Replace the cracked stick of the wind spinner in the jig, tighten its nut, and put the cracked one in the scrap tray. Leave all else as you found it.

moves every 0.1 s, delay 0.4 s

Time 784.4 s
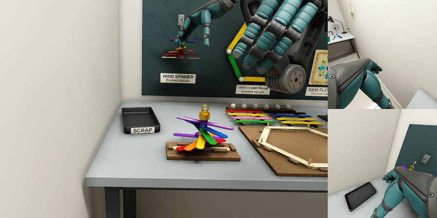C518 R526508448471592473431500572096t515488623i521606624m504606625r487607622e610537459 L534504337457586528536488592096t515512623i521394624m504394625r487393622e612433276

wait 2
Li501500500r500511501
Li502500500m501500500r500542494
Lm502500500r502564467
Li502500500r503552448
Lr503525455
Lr501503475
Lr500500492
Lr500500496
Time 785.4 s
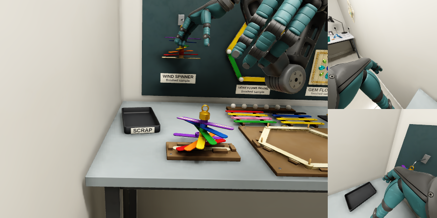C518 R526508448471592473431500572096t515488623i521606624m504606625r487607622e610537459 L534504337457586528536488592096t515512623i523395624m505394625r488435615e612433276

hold
L501501500502499499500
L503503500504498498500
L504506500507497497500e506501498
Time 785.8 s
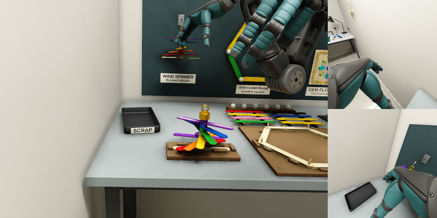C518 R526508448471592473431500572096t515488623i521606624m504606625r487607622e610537459 L534504337457586528536488592096t515512623i524395624m506394625r490459568e612433276

L506508501509496496500e507500498
L507509502512494495500e509502497
L509510504516492494500e511506496
L510510506519490493500e512508495
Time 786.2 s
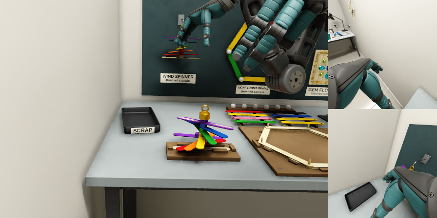C518 R526508448471592473431500572096t515488623i521606624m504606625r487607622e610537459 L535505337458586530534484592096t515512623i524395624m506394625r490460566e613434275

L511509509522489493500e515509494
L510509513525488492500e515510494
L509506517528487492500e515512494
L507502521531485492500e515515494
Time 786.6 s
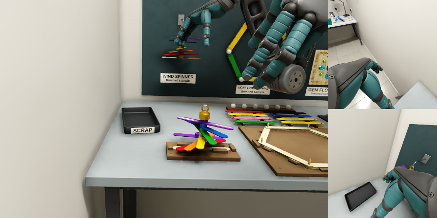C518 R526508448471592472431500572096t515488623i521606624m504606625r487607622e610537459 L538509339462582543524464590096t515512623i524395624m506394625r490460566e616435274

L505497524535483491500e516518494
L502493527538482491500e516521494
L497486528540481491500e512522496
L492480528541479490500e511524495
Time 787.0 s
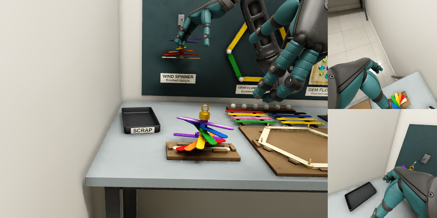C518 R526508448471592472431500572096t515488623i521606624m504606625r487607622e610537459 L542511345461567563503432573096t515512623i524395624m506394625r490460566e622439271

L488475526543478489500
L483471524544477488500
L479468520545477487500
L475468515545477485500
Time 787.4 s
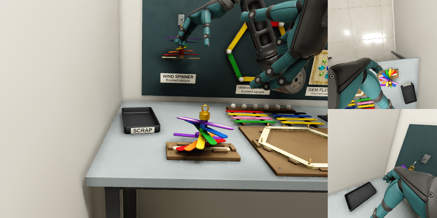C518 R526508448471592472431500572096t515488623i521606624m504606625r487607622e610537459 L542506357449534579477406525096t515512623i524395624m506394625r490460566e628447269

L472470509545477483500e494529501
L470475505544478480500e490526502
L467480502543478478500e486524503
L467489502542479475500e482527505
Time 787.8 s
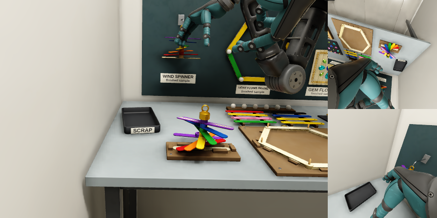C518 R526508448471592473431500572096t515488623i521606624m504606625r487607622e610537459 L535492366427499568462418457096t515512623i524395624m506394625r490460566e630458268

L469498503538481473500e479523506
L472506505535482471500
L475514508531484469500
L479523512528486467500
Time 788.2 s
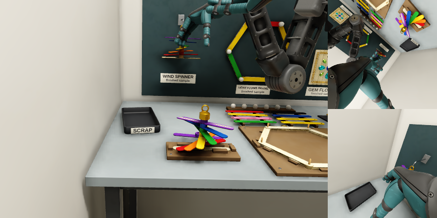C518 R526508447471592473431500572096t515488623i521606624m504606625r487607622e610537459 L521482366408492537466472410096t515512623i524395624m506394625r490460566e626469269

L484528516524488466500e471510510
L491533520520490466500e472509511
L497536523516491466500e472505511
L503537524512492467500e472500511
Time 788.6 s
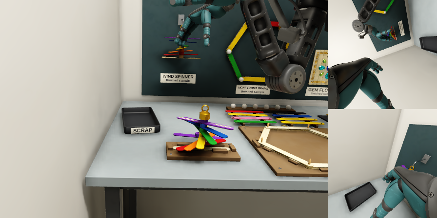C518 R526508448471592473431500572096t515488623i521606624m504606625r487607622e610537459 L510487368404522516490527404096t515512623i524395624m506394625r490460566e617478272

L509537524508493467500e472497511
L514536523505495469500e474495511
L517533521503495471500e475493511
L519531517500496473500e477492511
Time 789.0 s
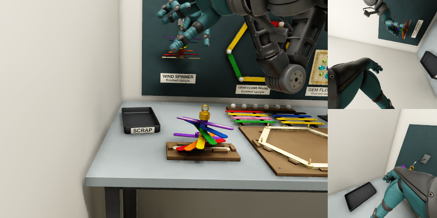C518 R526508448471592473431500572096t515488623i521606624m504606625r487607622e610537459 L507502377422562514523548415096t515512623i524395624m506394625r490460566e606481276

L521527514498496475500e479491510
L522523511497497477500e482490509
L521520508497497480500e484491509
L519517505496498483500e486491508
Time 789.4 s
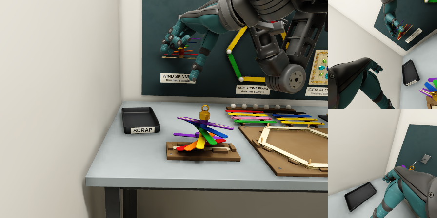C518 R526508448471592473431500572096t515488623i521606624m504606625r487607622e610537459 L515518386454588513548537421096t515512623i524395624m506394625r490460566e595480281

L517514504496498485500e488493507
L514510502496498488500e490493506
L511508501497499491500e493494504
L508505500498499494500e495496504
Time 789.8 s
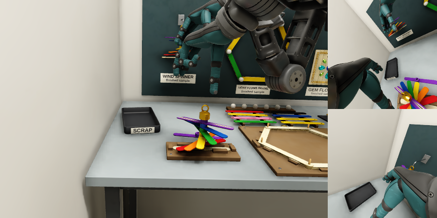C518 R526508448471592473431500572096t515488623i521606624m504606625r487607622e610537459 L524528389483598507560516422096t515512623i524395624m506394625r490460566e588476285

L504502500
L502501500499500499500
hold
hold
